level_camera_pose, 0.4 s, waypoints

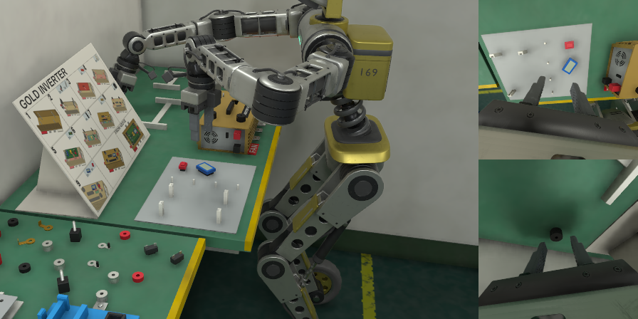R -376 671 1564, -35 92 -17, 44 0 -90, 47. L -74 574 1192, 0 100 0, 47 0 88, 50. Base. Camera 710, 2 48 88, 100 -3 0
R406668641465592483544500410047 L481643548500600500547500588050 B500500500

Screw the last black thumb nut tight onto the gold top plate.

R406674641
